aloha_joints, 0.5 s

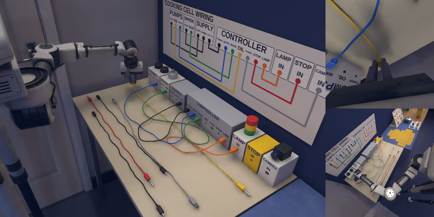R joints -77 94 96 85 -75 -78 -73, 747 403 55, 15 31 -94, -89 46 1, 13. Torso joints 581. Base. Camera 237 -749 715, 43 71 -56, 86 -52 0
[-1.349, 1.633, 1.682, 1.478, -1.305, -1.358, -1.273, 0.12, 0.581, 0.000, 0.000, 0.000]

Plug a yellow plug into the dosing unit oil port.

[-1.412, 1.636, 1.643, 1.532, -1.368, -1.276, -0.875, 0.00, 0.584, 0.000, 0.000, 0.000]
